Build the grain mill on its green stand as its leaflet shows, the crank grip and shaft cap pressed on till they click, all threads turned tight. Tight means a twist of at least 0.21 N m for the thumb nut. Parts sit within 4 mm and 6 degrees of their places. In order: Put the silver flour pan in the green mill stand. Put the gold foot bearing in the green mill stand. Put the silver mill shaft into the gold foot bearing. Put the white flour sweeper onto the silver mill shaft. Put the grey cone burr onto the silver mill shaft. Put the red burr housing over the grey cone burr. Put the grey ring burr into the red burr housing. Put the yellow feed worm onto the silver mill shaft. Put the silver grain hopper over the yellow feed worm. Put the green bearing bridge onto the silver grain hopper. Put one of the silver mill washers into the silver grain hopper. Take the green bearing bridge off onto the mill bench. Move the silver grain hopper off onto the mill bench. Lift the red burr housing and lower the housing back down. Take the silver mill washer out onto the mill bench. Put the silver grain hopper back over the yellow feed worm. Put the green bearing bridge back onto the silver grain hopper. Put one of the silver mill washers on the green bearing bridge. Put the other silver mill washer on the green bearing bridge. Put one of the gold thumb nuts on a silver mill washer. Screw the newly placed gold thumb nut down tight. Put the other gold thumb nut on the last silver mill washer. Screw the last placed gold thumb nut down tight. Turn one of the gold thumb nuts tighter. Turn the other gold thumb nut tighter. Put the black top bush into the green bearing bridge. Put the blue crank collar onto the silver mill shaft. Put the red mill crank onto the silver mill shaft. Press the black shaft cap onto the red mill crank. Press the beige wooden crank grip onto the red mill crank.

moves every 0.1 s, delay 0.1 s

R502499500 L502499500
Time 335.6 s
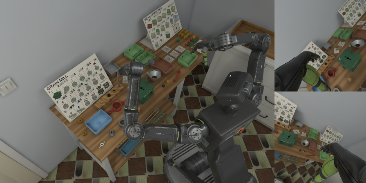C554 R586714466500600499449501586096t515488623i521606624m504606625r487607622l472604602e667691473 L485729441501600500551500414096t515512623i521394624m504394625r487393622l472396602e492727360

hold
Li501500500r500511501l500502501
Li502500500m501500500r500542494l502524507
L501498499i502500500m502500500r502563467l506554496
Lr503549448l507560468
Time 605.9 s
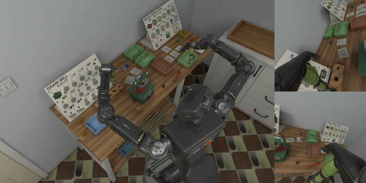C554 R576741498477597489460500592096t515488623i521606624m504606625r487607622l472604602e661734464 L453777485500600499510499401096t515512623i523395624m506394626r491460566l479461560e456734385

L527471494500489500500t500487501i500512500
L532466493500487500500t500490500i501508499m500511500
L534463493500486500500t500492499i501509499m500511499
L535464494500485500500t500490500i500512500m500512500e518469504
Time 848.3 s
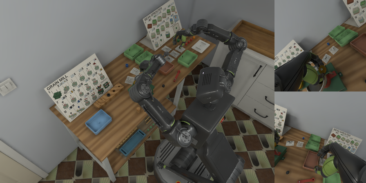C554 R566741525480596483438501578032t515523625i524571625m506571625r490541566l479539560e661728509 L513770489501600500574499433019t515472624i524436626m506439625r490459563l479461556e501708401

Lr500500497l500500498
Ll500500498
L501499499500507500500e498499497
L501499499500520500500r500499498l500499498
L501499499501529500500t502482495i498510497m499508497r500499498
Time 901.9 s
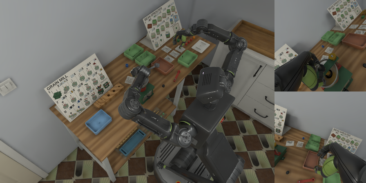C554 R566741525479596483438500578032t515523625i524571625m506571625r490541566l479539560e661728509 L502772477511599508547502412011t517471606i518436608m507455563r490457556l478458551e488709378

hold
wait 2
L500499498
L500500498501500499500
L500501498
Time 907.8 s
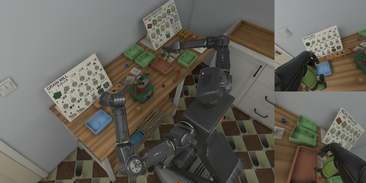C554 R550793547500600499458500591042t515518625i524576625m506575625r490541566l479539560e637732518 L461742409515596522585499448023t516479607i517427607m507457574r490460566l479461560e491726317

B498493521
B497488536
B496483548
B495480558
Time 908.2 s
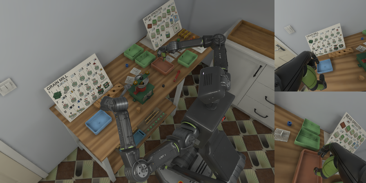C554 R542792545500600500452500588042t515518625i524576625m506575625r490541566l479539560e633732521 L463742400513596523589499454023t516479607i517427607m507457574r490460566l479461560e498726312

B495477567
B495476571
B494475572
B494476570
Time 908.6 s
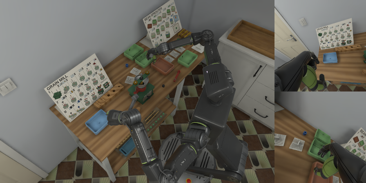C554 R523792539500600499437500578042t515518625i524576625m506575625r490541566l479539560e615732532 L471741382509596525596499471023t516479607i517427607m507457574r490460566l479461560e523726301

B495478566
L501499500 B496481557
B496484546
B497489532
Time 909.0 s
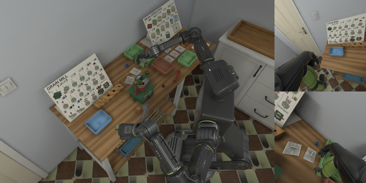C554 R502793526500600499422500562042t515518625i524576625m506575625r490541566l479539560e595732539 L485741363503596527600499492023t516479607i517427607m507457574r490460566l479461560e551726294

B499494518
hold
hold
hold
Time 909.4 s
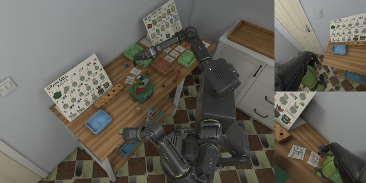C554 R498793523500600499419500559042t515518625i524576625m506575625r490541566l479539560e588732541 L489741359502596527600499497023t516479607i517427607m507457574r490460566l479461560e560726293

hold
hold
R492503510
R482508520
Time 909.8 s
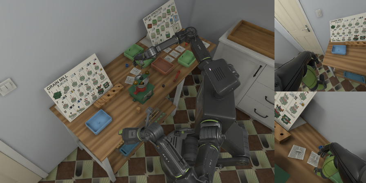C554 R498793523500600499419500559042t515518625i524576625m506575625r490541566l479539560e588732541 L489742359502596527600499496023t516479607i517427607m507457574r490460566l479461560e560726293

R473513529
R468515534
R466516536
R467515536
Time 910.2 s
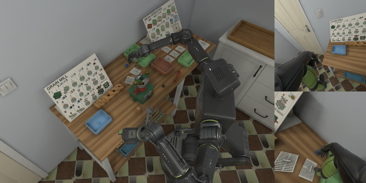C554 R487798534501600499419501559042t515518625i524576625m506575625r490541566l479539560e581735538 L488742359502596527600499497023t516479607i517427607m507457574r490460566l479461560e560726293

R472512531
R479509524
R488504514
hold
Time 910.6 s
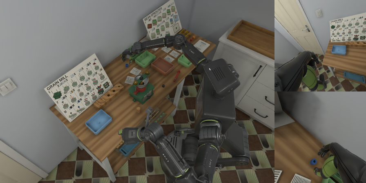C554 R473805549500600499419501559042t515518625i524576625m506575625r490541566l479539560e570741533 L488742359502596527600499496023t516479607i517427607m507457574r490460566l479461560e560726293

hold
hold
R501499500
hold
R500500500
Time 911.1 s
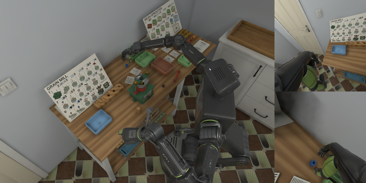C554 R473804549500600499419500559042t515518625i524576625m506575625r490541566l479539560e569741532 L489741359502596527600499496023t516479607i517427607m507457574r490460566l479461560e560726293

hold
R500499499
hold
hold
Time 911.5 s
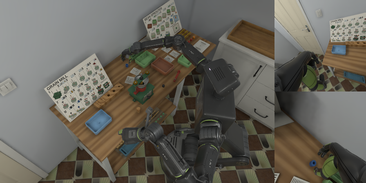C554 R473805549500600499419500559042t515518625i524576625m506575625r490541566l479539560e569741532 L488742359502596527600499496023t516479607i517427607m507457574r490460566l479461560e560726293

hold
R501506499
R501513499
R501516500
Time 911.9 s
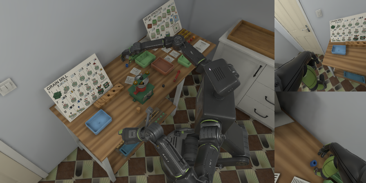C554 R473807549500600499419500559042t515518625i524576625m506575625r490541566l479539560e569742532 L488742359502596527600499496023t516479607i517427607m507457574r490460566l479461560e560726293

R502515500
R502513499 L501499500
R502511500
R501508500
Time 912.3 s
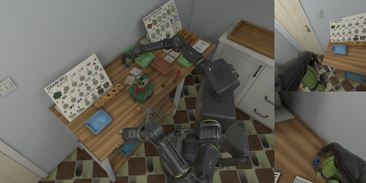C554 R473814548500600499419500559042t515518625i524576625m506575625r490541566l479539560e568745532 L488742359502596527600499496023t516479607i517427607m507457574r490460566l479461560e560726293

R500506500
R501503500
hold
R501499500
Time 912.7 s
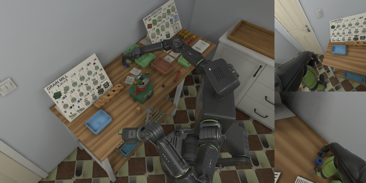C554 R473816548500600499419500559042t515518625i524576625m506575625r490541566l479539560e567746532 L488742359502596527600499496023t516479607i517427607m507457574r490460566l479461560e560726293

hold
Rt500507500i500495500m500495500
hold
Rt500506500i500495500m500495500
Rt500505500i500495500m500495500
Rt500505500i500495500m500495500
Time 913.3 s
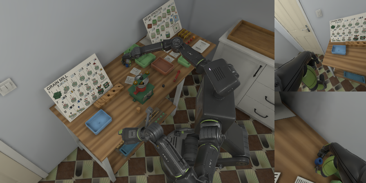C554 R473816548500600499419500559030t515525625i524571625m506570625r490541566l479539560e567746532 L488742359502596527600499496023t516479607i517427607m507457574r490460566l479461560e560726293

Rt500505500i500495500m500495500
Rt500505500i500495500m500495500
Rt500504500i500495500m500495500
Rt500500499i500495500m500501500
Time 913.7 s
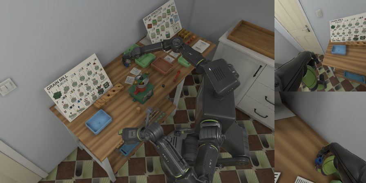C554 R473816548500600499419500559019t515530625i524564625m506564625r490541566l479539560e567746532 L488742359502596527600499496023t516479607i517427607m507457574r490460566l479461560e560726293

Rt500505498i499498499m500498499
Rt501514496i499496498m500495497r500500498l500501498
Rt502517495i499495498m500493497r500500497l501500497
Rt502515496i499494498r500500497l501500497
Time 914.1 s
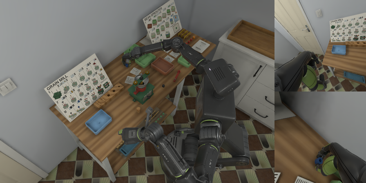C554 R473816548500600499419500559018t515530624i524563625m506564625r490541566l479539560e567746532 L488742359502596527600499496023t516479607i517427607m507457574r490460566l479461560e560726293

Ri499493498r500500497l501500497
Rt501513496r500500497
Rr500500497l500500498
Rr500500497l500500498
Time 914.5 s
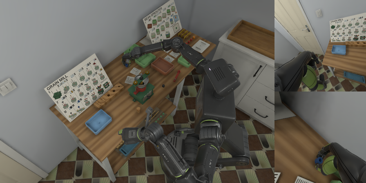C554 R473816548500600499419500559016t516532624i524563625m507563625r490540562l479539556e567746532 L488742359502596527600499496023t516479607i517427607m507457574r490460566l479461560e560726293

R501498500
R502493499r500501497l500501498
R503486496
R505476491e504484502
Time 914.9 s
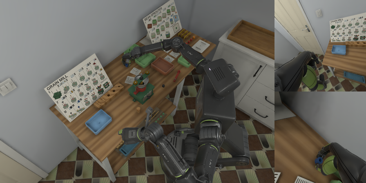C554 R473815548500600499419500559016t515532624i524563625m507563625r490541558l479540553e568746532 L488742359502596527600499496023t516479607i517427607m507457574r490460566l479461560e560726293

R506468485500501500500r499501499l500501499
R509461479
R511457475500501500500t501514496m499493498r499501499l500501499
R511454474500501500500t501515495i498492497m499492497r500501499
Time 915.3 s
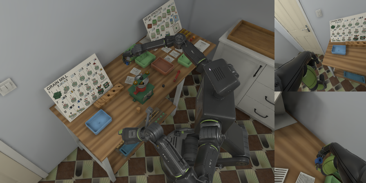C554 R475803542499600499420500559016t515532624i524563625m507563625r490542557l478541551e571738533 L488742359502596527600499496023t516479607i517427607m507457574r490460566l479461560e560726293

R511454474t501517495m499491497
R512454473499501499500t501519493i498490497m500491496
R512454473r500501500
R511454473500501500500
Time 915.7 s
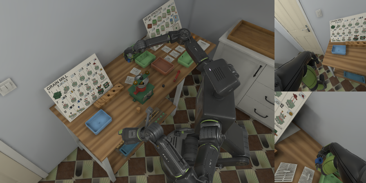C554 R480783531499600499421500561015t515532624i523563625m506563625r490542556l478542551e576729534 L488742359502596527600499496023t516479607i517427607m507457574r490460566l479461560e560726293

R511455474500501500500t501518494e503476492
R512455473500501499500
R512457472500501499500
R513465469500501500500
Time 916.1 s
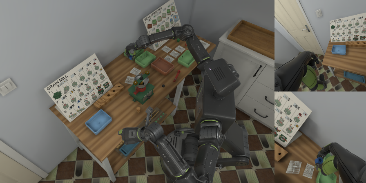C554 R484766521499600499421500562015t515532624i523563625m506563625r490543556l478542551e578719531 L488741359502596527600499496023t516479607i517427607m507457574r490460566l479461560e560726293

R515473465500501500500
R518485460500502499500
R520493455
R520497453499502500500e497485487
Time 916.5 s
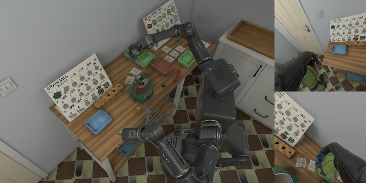C554 R491752506500600500423500563015t515532624i523563625m506563625r490543556l478542551e578712527 L488742359502596527600499496023t516479607i517427607m507457574r490460566l479461560e560726293

R520499453
R519500457500501500500
R516502463500501500500
R512503475
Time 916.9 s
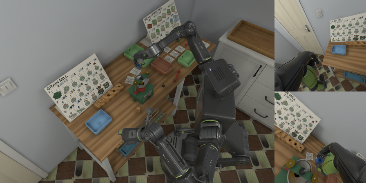C554 R499752486500600500424500565015t515532624i523563625m506563625r490543556l478542551e576706521 L488742359502596527600499496023t516479607i517427607m507457574r490460566l479461560e560726293

R507505486499501499500
R504503495
hold
Rt500518494
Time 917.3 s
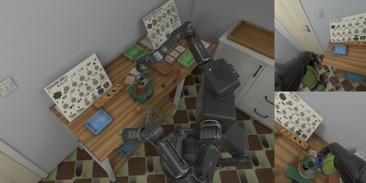C554 R503754476500600500425500567015t515532624i523563625m506563625r490543556l478542551e574704518 L488742359502596527600499497023t516479607i517427607m507457574r490460566l479461560e560726293

hold
R501499501
hold
hold
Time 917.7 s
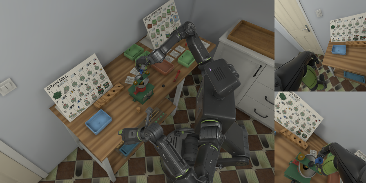C554 R503754476500600499425501566015t515532624i523562625m506563625r490543556l478542551e574704518 L488742359502596527600499496023t516479607i517427607m507457574r490460566l479461560e560726293

R502499502
hold
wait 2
R501500500501498501500
R502503500501497502500
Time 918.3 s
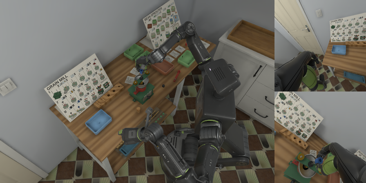C554 R503754476500600499425501566015t515532624i523562625m506563625r490543556l478542551e574704518 L488742359502596527600499496023t516479607i517427607m507457574r490460566l479461560e560726293

R502505501500497502500
R502505501500497501500
R502506500
R501507501
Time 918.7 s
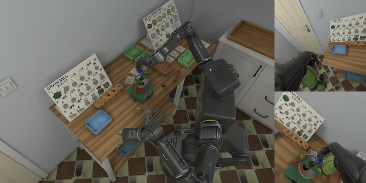C554 R504756476498600500422499563015t515532624i523562625m506563625r490543556l478542551e575705519 L488742359502596527600499496023t516479607i517427607m507457574r490460566l479461560e560726293

R501507501
R501507501
R502507500
R502505501
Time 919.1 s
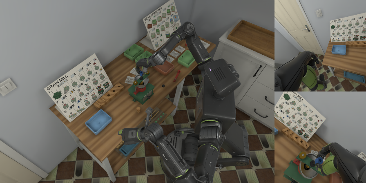C554 R503759476498600500422498563015t515532624i523562625m506563625r490543556l478542551e574707520 L488742359502596527600499496023t516479607i517427607m507457574r490460566l479461560e560726293

R501502501
hold
hold
hold
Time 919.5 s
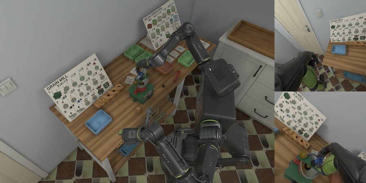C554 R503761476498600500422499563015t515532624i523562625m506563625r490543556l478542551e574707520 L488742359502596527600499496023t516479607i517427607m507457574r490460566l479461560e560726293

R502502501
R502505501
R501507501
R501507500
R501507500e500500499
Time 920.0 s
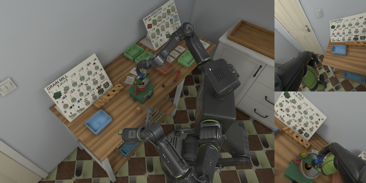C554 R503763476498600500422499563015t515532624i523562625m506563625r490543556l478542551e573708520 L488742359502596527600499496023t516479607i517427607m507457574r490460566l479461560e560726293

R502507501
R502506501
R501505501
R501503501
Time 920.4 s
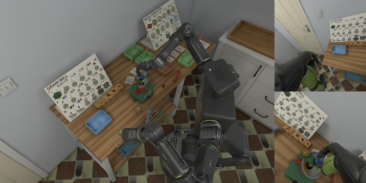C554 R504766476498600500422498563015t514532624i523562625m506563625r490543556l478542551e573709520 L488742359502596527600499497023t516479607i517427607m507457574r490460566l479461560e560726293

hold
hold
hold
hold
Rt501514496i499493498m500493498
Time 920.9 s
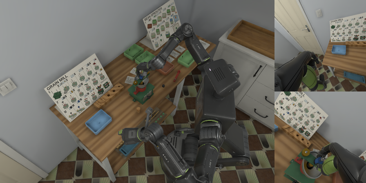C554 R504768476498600500422499563015t514532624i523562625m506563625r490543556l478542551e573709520 L488742359502596527600499496023t516479607i517427607m507457574r490460566l479461560e560726293

Rt500505499i500498499m500498499
Rt500499500i500501500m500501500
Rt500497500i500503500m500503500
Rt500495500i500505500m500505500
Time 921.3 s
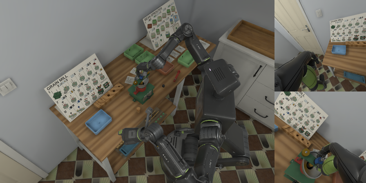C554 R504767476498600500422499563018t514531624i524563625m506564625r490543556l478542551e573709520 L488742359502596527600499496023t516479607i517427607m507457574r490460566l479461560e560726293

Rt500491500i500509500m500509500r500498503l500500503
Rt501493500i500506500m500505500r500499503l500499503
Rr500498507l501498506
Rr500500504l500499503
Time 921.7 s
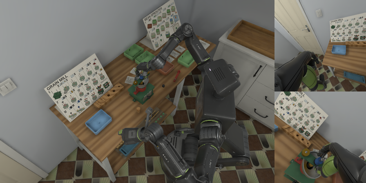C554 R504767476498600500422499563034t515523624i524571625m506572625r490542558l478541553e573709520 L488742359502596527600499496023t516479607i517427607m507457574r490460566l479461560e560726293

Rr500500504l500500503
Rr500500502l500500502
Rr500500502
hold
R501498500t500501500r500499502l501499502e498496500
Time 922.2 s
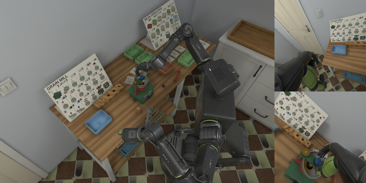C554 R504767476498600500422499563035t515522624i524572625m506572625r490541564l478540558e573709520 L488742359502596527600499496023t516479607i517427607m507457574r490460566l479461560e560726293

R501493500t500506499i500498500m500498499r500499501l501499501e500494500
R501486500t500501500i500501500m501500500r500499501
R502479499500503500500t500506499i500497499m500497499r500500499
R503472497500506500500t500498500i500500501m500500501r500500501
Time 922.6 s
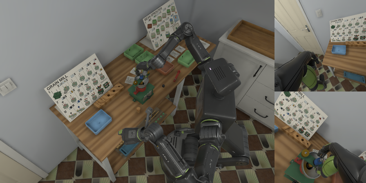C554 R503765476498600500422499563031t515525624i524571625m506571625r490540566l479539559e573707520 L488742359502596527600499496023t516479607i517427607m507457574r490460566l479461560e560726293

R503469494500510500500i500500501
R504466491500514500500r500500501
R504465490500517500500t500498501
R505465490500517500500
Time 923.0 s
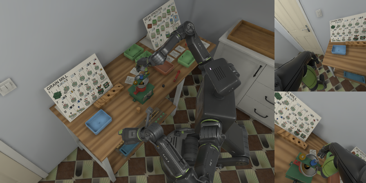C554 R504752473498600500432499573032t515524624i524571626m506571626r490540566l479539559e572701514 L488742359502596527600499496023t516479607i517427607m507457574r490460566l479461560e560726293

R505467490500517500500e500478471
R506469489500518500500e504474465
R506476489500518500500e505477465
R505485489500517500500e502484467
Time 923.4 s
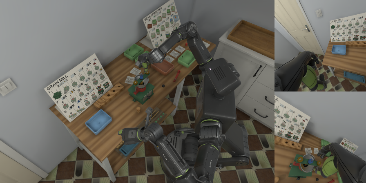C554 R506738468499600501454499589033t515522625i524571626m506571626r490540566l479539559e572691501 L488742359502596527600499496023t516479607i517427607m507457574r490460566l479461560e560725293

R504492490500517500500e498490472
R505497490499517500500
R505499490499518500500
R505499490500518500500
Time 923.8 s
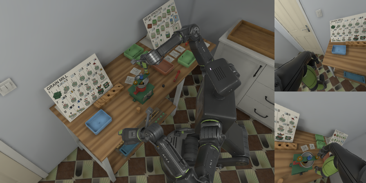C554 R508734463499600501479499598033t515522625i524571626m506571626r490540566l479539559e572687489 L488742358502596527600499497023t516479607i517427607m507457574r490460566l479461560e560725293

R505499489500517500500
R505499489500517500500
R505500489499517500500e496499475
R506500490499517499500e501495469
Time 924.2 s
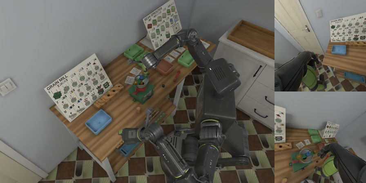C554 R509734458499600501502499600033t515522625i524571626m506571626r490540566l479539559e568687480 L488742359502596527600499496023t516479607i517427607m507457574r490460566l479461560e560725293

R506499490500518499500e503495465
R506499489500518500500e504496464
R505501489500517500500e504499464
R505504489499517500500e502502465
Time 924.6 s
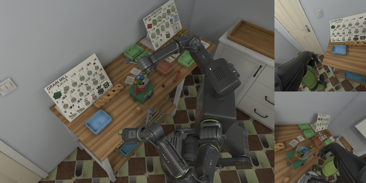C554 R511734453500600501532499595033t515522625i524571626m506571626r490540566l479539559e569685466 L488742359502596527600499496023t516479607i517427607m507457574r490460566l479461560e560725293

R505511490499517500500e498505474
R505519490500518500500
R505527490500518500500e487511496
R505530489500517500500e484512505
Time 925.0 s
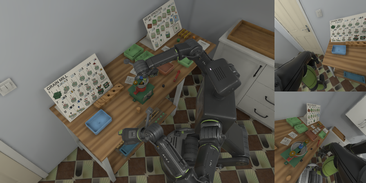C554 R513738448500600500553500585033t515522625i524571626m506571626r490540566l479539559e568687455 L488742358502596527600499496023t516479607i517427607m507457574r490460566l479461560e560725293

R505531489499517500500e481514511
R505530490499517500500e481515513
R505525492499514500500e484514511
R504519494500511500500e487511509
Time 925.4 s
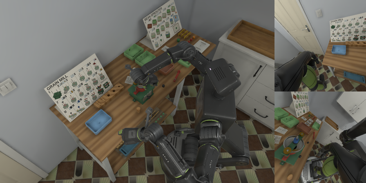C554 R515753443500600500576500565033t515522625i524571626m506571626r490540566l479539559e561693459 L488742359502596527600499496023t516479607i517427607m507457574r490460566l479461560e560725293

R503510497500506500500e492507505
hold
hold
hold
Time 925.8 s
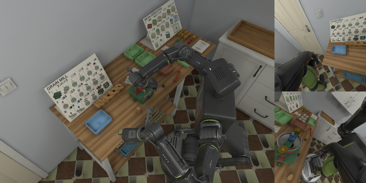C554 R515758441501600500582500557033t515522625i524571626m506571626r490540566l479539559e558696462 L488742359502596527600499496023t516479607i517427607m507457574r490460566l479461560e560725293

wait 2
B501500495
B502500487
B503500478
B503500469
